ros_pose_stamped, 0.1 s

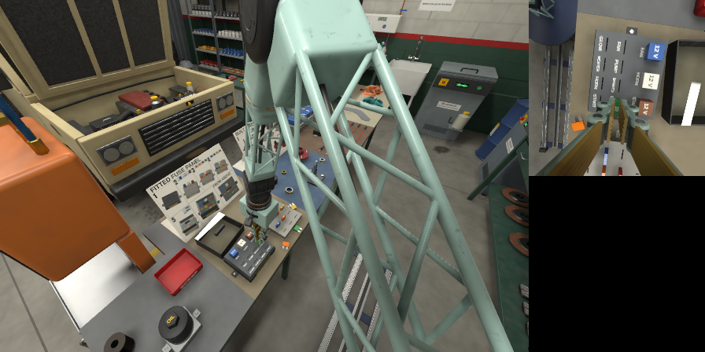R 429 565 80, 1 0 -100, 0 100 0, 7. Camera 47 259 872, 60 44 -67, 59 -80 0
pose: {position: {x: 0.4285, y: 0.5648, z: 0.0797}, orientation: {x: -0.001, y: 1.000, z: 0.001, w: 0.003}}
gripper: {position: 0.0075}

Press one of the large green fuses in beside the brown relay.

pose: {position: {x: 0.4286, y: 0.5648, z: 0.0687}, orientation: {x: -0.001, y: 1.000, z: 0.000, w: 0.001}}
gripper: {position: 0.0000}
